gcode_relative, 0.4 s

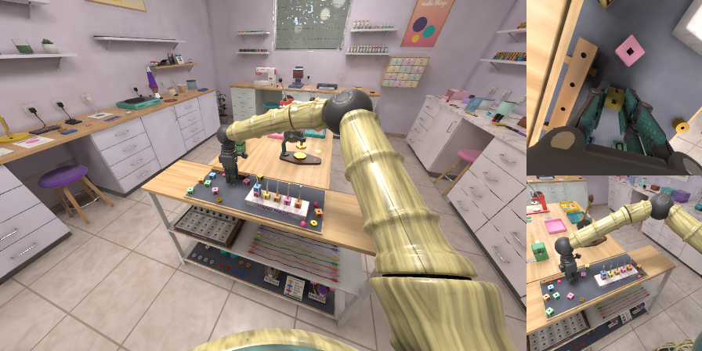R 868 -13 44, -1 0 -100, -94 35 1, 27. Base. Head -12 36. Camera 136 -19 578, 79 -17 -59, -21 -98 0

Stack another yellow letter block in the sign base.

G91 G1 X-20.8 Y-16.2 Z52.2 A0.0 B0.0 C-1.8 S0.4
